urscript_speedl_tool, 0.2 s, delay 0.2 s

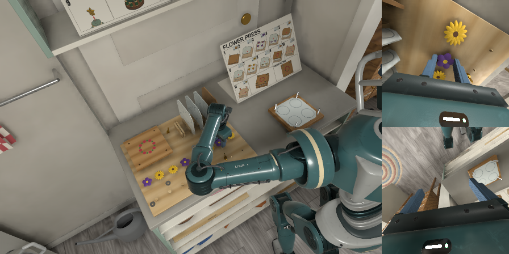R 643 659 696, 0 100 0, -99 0 -16, 110. L 12 953 643, 1 100 1, 64 0 -77, 39. Base. Camera 980, -10 79 61, 99 12 0

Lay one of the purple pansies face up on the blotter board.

speedl(in_tool([0.000, 0.000, 0.000, 0.00, 0.00, 0.00]), a=5) # right
rq_move(0) # right
speedl(in_tool([0.008, 0.003, -0.062, 0.00, 0.00, 0.00]), a=5) # left
rq_move(169) # left
set_base([0.000, 0.000, 0.00])
